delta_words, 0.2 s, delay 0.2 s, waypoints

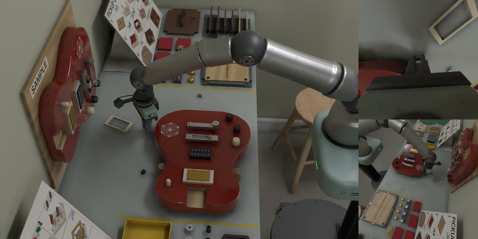R -135 1180 1152, 0 100 0, -43 0 90, 13. Base. Camera 1207, -1 70 71, 100 2 0

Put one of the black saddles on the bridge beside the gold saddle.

R right 29 up 69 near 15 close 13 B500501500
